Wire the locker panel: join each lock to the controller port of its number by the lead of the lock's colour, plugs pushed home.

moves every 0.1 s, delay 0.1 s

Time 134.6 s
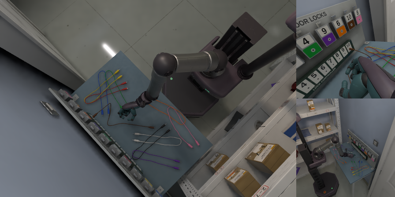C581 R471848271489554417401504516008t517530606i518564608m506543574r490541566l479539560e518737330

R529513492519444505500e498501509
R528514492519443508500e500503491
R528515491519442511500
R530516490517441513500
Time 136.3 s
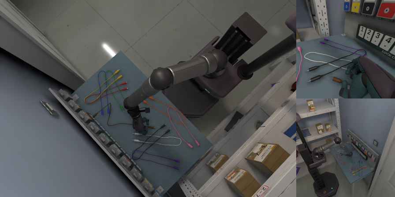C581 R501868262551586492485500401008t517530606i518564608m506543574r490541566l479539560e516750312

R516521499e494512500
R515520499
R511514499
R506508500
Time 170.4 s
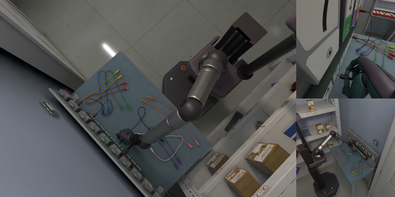C581 R461857240472589463433510573000t513536605i519557608m506546563r490544556l478542551e548748278

R498498496t508526482i506473476
R496498494
R495497492t508526483e498505498
R494497491t508525483
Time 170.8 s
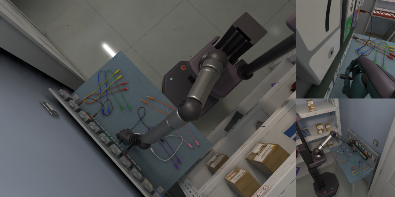C581 R460856239473589463433510573000t513537605i519557608m506546563r490544556l478541551e547749278

R494497491
R493496490i507472475
R494496490
Rt510526481i507473478
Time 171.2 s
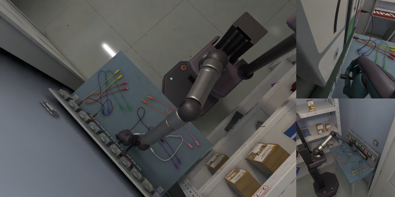C581 R459857239473589463433510574000t511538604i518557608m506546563r490544556l478541551e547750277

R495496491
hold
R495496492
hold
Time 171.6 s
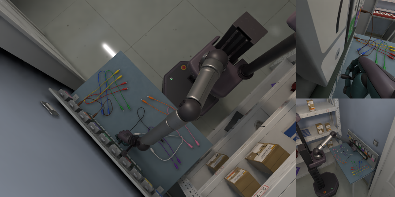C581 R459857238472589463433510574000t511538604i518558608m506546563r490544556l478541551e547751277

hold
R499497497498500501500t508520488i505478485
R503498502497501502500t503507497i502491496
R507500505497501503500t500499500i500501500
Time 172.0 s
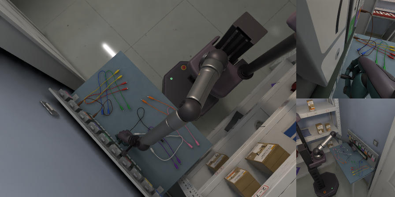C581 R459856238471588462434510574000t511538604i518558608m506546563r490544556l478541551e547750277

R510501508497501503500t500497500i500503500
R512503511498502503500t499495501i499504500
R512502514498502502500i499502499
R508501511498502502500t500498499
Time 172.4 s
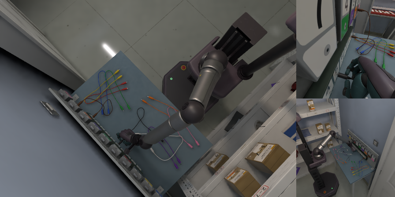C581 R462857240468586460435510575006t510533605i518562608m506546563r490544556l478541551e552749275

R504500507t501500499m500499502r500499501l500499501
Rt504499500i500501500m500498506r500500503
Rt505499502m500498507r500499504l501498505
R500499502t505499502m500499507r500498507l501499504
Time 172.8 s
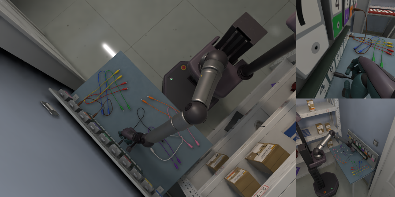C581 R463857242467585460435510576006t514532605i518563608m506544568r490543559l478540553e553748274

Rm500500506
Rt502500500r500499502l500500502
Rr500500502
R500499502t501500500l500500502
Rm500500501
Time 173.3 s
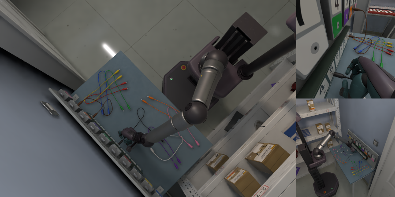C581 R463857242467585460435510576007t517531606i518563608m506543574r490541565l478539557e553748274

Rr500499501l500500502
R500499502
Rr500499501
Rl501500501
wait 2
Rt500505500i500495500
hold
Ri501495500
